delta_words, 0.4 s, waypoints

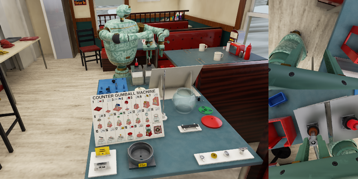R 121 535 1684, 1 100 0, -99 1 -11, 21. L 269 599 1943, 0 100 0, 12 0 -99, 56. Base. Camera 778, -2 46 89, 100 4 0

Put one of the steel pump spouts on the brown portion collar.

R down 12 close 21 L right 0 B500500500
